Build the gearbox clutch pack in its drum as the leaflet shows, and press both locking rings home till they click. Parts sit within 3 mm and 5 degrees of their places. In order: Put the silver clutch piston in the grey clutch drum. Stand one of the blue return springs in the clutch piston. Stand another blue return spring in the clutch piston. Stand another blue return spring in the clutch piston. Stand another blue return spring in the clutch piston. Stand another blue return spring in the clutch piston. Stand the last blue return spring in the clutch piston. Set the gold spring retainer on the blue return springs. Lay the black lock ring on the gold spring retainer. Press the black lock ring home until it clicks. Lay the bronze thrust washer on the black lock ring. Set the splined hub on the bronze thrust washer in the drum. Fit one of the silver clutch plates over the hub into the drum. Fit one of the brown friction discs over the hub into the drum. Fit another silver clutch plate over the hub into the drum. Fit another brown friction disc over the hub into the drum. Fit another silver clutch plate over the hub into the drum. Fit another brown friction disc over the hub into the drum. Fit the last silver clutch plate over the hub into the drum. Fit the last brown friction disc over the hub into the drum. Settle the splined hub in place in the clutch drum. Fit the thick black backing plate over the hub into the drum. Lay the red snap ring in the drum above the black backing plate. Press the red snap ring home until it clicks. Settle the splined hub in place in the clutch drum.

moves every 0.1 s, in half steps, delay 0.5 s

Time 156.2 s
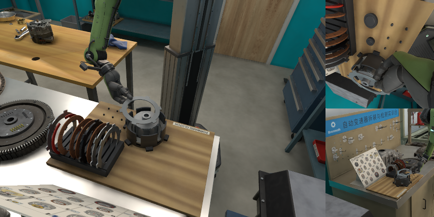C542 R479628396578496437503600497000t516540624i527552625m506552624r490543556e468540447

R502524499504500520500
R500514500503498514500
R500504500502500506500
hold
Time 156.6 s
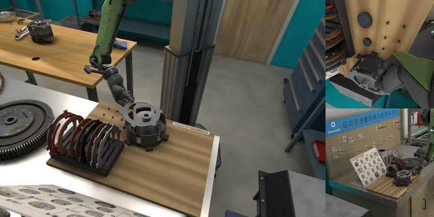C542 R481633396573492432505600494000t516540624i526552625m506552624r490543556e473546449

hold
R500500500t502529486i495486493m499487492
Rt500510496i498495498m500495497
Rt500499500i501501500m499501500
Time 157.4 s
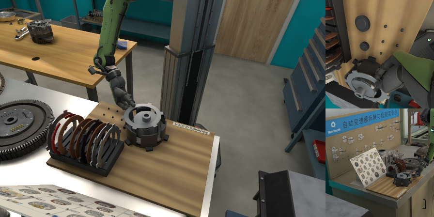C542 R481638396573501432495600497000t516541624i523553625m508552624r490543556e473546450

Rt500496500i499504500m500505500r500497506
Rr500497507
Rt500499500r500499506
R499500503
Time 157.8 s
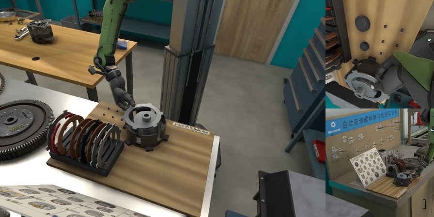C542 R481638396573501432495600497003t515538624i525556625m506556625r490543556e473546450

R492502509
R485502518
R479494524r500500501
R475482525500496500500
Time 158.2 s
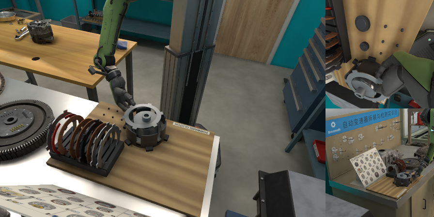C542 R481638396573501432495600497013t515533624i524561625m506561625r490540563e473546450

R481468519500488500500
R489462510500486500500
R497474503500490500500
hold
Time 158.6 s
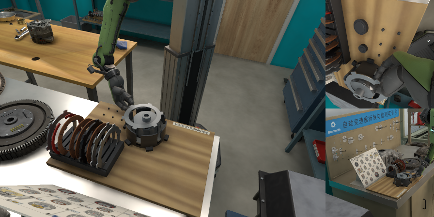C542 R479638399573502431495600497013t515533624i524561625m506561625r490540565e474546450

R500496500
R500498500500500500500
Ri500501500m500500501
Rt500495502i500507502m500497498
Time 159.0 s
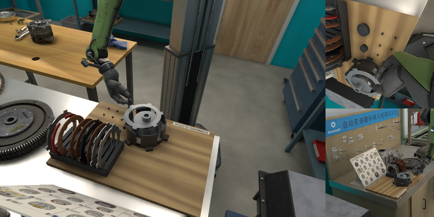C542 R475632403578502437495600496013t515533624i524561625m506561625r490540566e470542451

Rt499482503i498521503m499486486
Rt500467501i497534501m499482468
Rt500463498i494535497m500488459
Rt500472496i494524495m501496469
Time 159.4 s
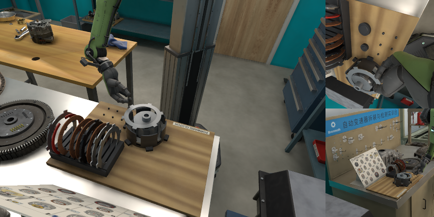C542 R476631403578502438495600497013t515533624i524561625m506561625r490540566e469540451

Ri494511497m501500484
Rm501499494
Rm500500496
hold
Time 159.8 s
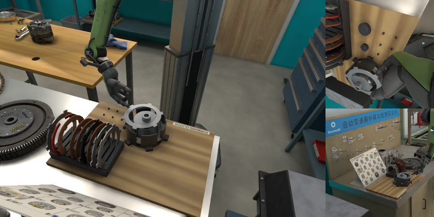C542 R476631403578502438495600497051t515503626i521595627m505543593r490540566e469540451

Rm500501498
hold
hold
hold
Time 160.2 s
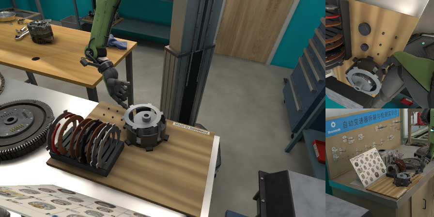C542 R476631403578502438495600497071t515488623i515605624m506543576r490540566e469540451

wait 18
R500500500t500503501i500498501
R497506497499506496500t500514502i500485502
R494514496495512491500t500516501i500483501
R494518496494516489500i500487500
R499520496496518487500t500509500i500490500
R506520498495518485500t500512500i500487500
R513520502497518484500t500514500i500487500
R518518496498514488500i500488500
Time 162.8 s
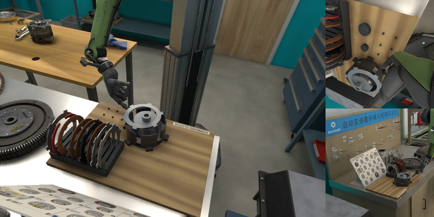C542 R475631402577501437496600496065t515492624i515601625m506544574r490540566e470541450

R518516490498508494500t500509500i500488500
R518510485497504497500t500509500i500495500
R516504484497502497500t500509500i500495500
R515502482497500497500t501507498i501490498m500500499r500500499
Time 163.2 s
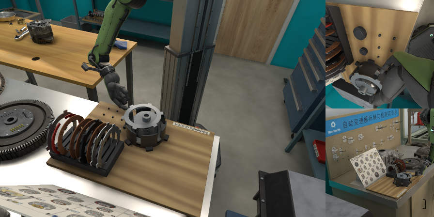C542 R474635401568491428505600492040t515508625i515582625m506544574r490540566e479552448

R515500482496500499500t500502500i500497500m499500500r500501500
R511500488t501509498i501492498m500500499r500500499
Rt502521494i503483494m500500497r500500498
R500500500500500500500t500502500i500498500m500500501r500500501
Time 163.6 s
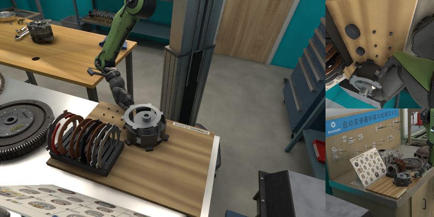C542 R479638399562485423511599489018t515523625i515568625m506544574r490540566e486559444

Rt499493502i498509502r500500501
Rt499492503i498509503m500500502
Rt500502500i500499500m500500499r500500499
Rt501509498i501491498m500500497r500500497
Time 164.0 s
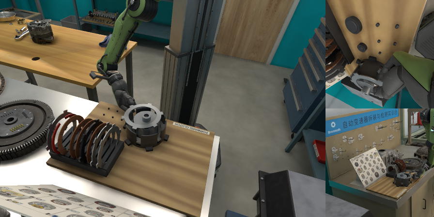C542 R481638396562482424512598487009t515529624i516562625m506544574r490540566e487560443

Rt500506500i500497500m500499500r500500501
Ri500499501m500500501
Rm500500502r500500502
Rt499503501i500498501
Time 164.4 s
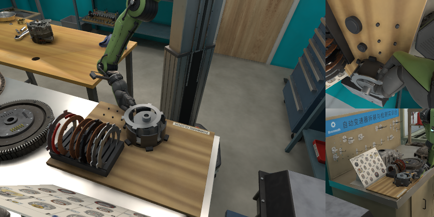C542 R481638396562482424512598487007t515531624i516562625m506544574r490540566e487560443

Rt500504500i500496500
Rt500505500i500495500
Rt500501500i501495500
Rt500505499i500497499
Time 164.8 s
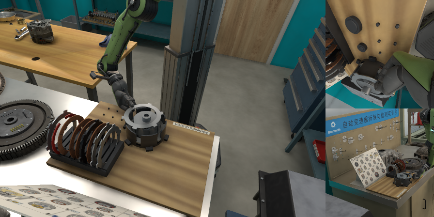C542 R481638396562482424512598487000t515537624i516558625m506543574r490540566e487560443

Rt501509497i501494497m500500498r500500498
Rt502513495i502490495m500500497r500500497
Rm500500497r500500497
Rm500500497r500500497
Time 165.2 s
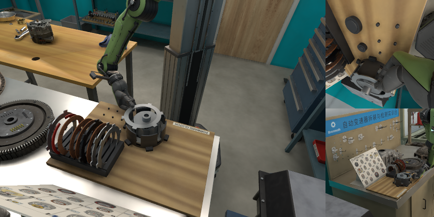C542 R481638396562482424512598487000t515539625i516555626m506543574r490540566e487560443

R500500500502500499500t501514495i502489495m500500497r500500497
R500498494506500498500t502521491i503481491m500500497r500500497
R504496486511498496500t503524490i504479490m500500497r500500497
R509494484513498496500m500500497r500501497
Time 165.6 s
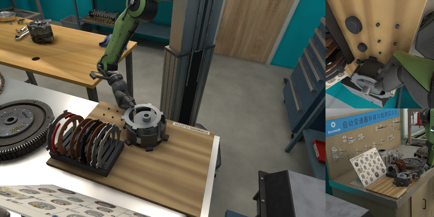C542 R481638396562482424512598487000t515540625i516553626m506544572r490540564e487560443

R513492487513498496500t502523490m500500497
R513494489i504478489m500500497r500501498
R512496492504500499500m500500497r500501498
R508498493
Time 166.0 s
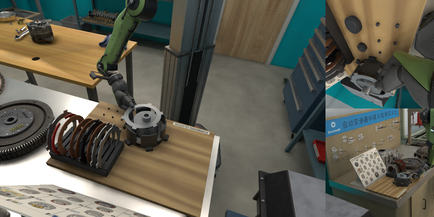C542 R481638395562483423513599489000t515541624i517553625m506544569r490540561e485559444

R504500494
R506500494t504522490m500501499r500501499
R505502496
R502506499500502500500
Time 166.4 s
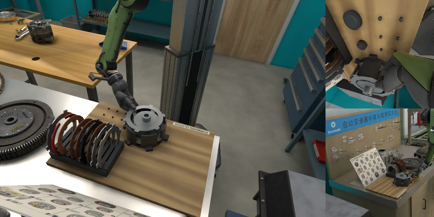C542 R483637393563488423516599497000t514542624i516554625m506544565r490541558e479553447

R499508503498504501500
hold
hold
hold
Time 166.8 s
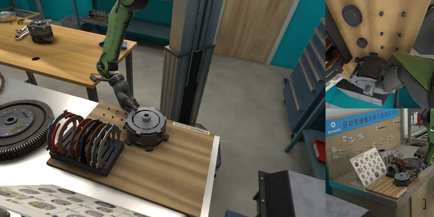C542 R485637391563488423516599498000t514542624i517553625m506544563r490543556e479552447

R500508500501504502500t505523490
R499516498503506503500
R496518495509506509500
R492516490516504516500
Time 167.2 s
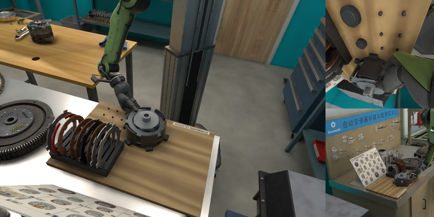C542 R485639391562488422516599497000t514541624i517553625m506545563r490543556e480554447

R491512486522504520500
R491512486525504523500t507524489i503481490
R494508487525504525500t505525489i504481490
R496504493525504525500
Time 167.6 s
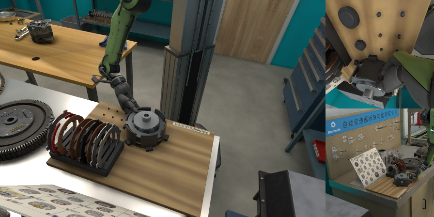C542 R484641391560491420514599499000t514541624i517553625m506545563r490543556e480554447

R501498497523502524500
R506492504520502521500
R506492506513502513500
R504496505t504524490i504480490
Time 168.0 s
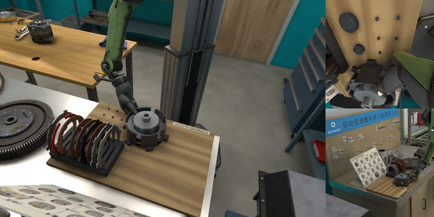C542 R484643390558508419502599511000t513539624i517550624m506545563r490543556e474547449

hold
hold
R502496506501498502500t501511496i502489495
R499494511501496502500t500499500i500499500
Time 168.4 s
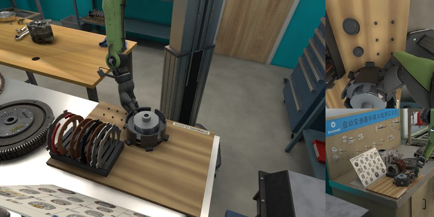C542 R485643391553533422485595529000t514541624i517552625m506545563r490543556e466536449

R498492513t500498500i500501500
R494494515500496500500t500497500i500502499
R489496516t499496500i499502499
R485498518500498500500t499494500i499504500m500500502r500499503
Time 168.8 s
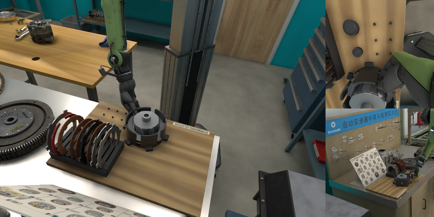C542 R485643391552534422484594530000t514541624i517553625m506545563r490543556e466536449

R485496518499496498500t499494500i499505500m500497504r500498506
R484488516498492494500t499495500i499504500m500500505r500497507
R485472511496484489500t499496500i500502500m500500504r500499506
R487458506493478485500t500499500m500502505r500500504
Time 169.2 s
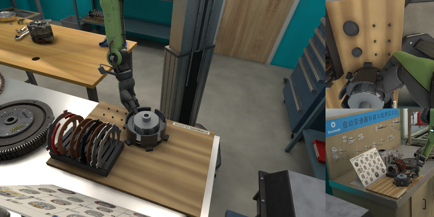C542 R484642393554534423483594530000t515539624i516556625m506545563r490543556e465534449

R489450504492474482500t500501500i500499500m500500506r500500503
R489444506493474479500
R490444508494474481500m500499503
R492450507494478483500
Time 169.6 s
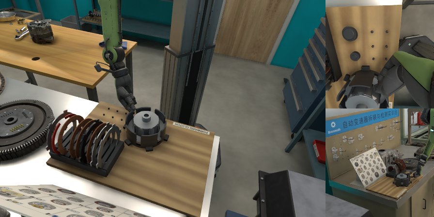C542 R481641396557533425484594529004t515532624i516561625m506543566r490541561e464533450

R497468503496488489500
hold
hold
hold
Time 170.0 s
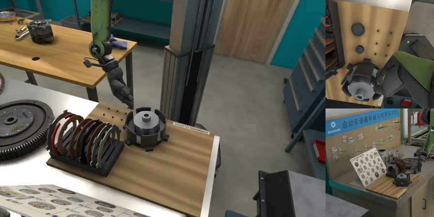C542 R479630398573521435492597523006t515532624i516561625m507544573r490540565e461527446

hold
hold
Rt500496501i500507502m499500504
Rt500482503i499521503m499503521
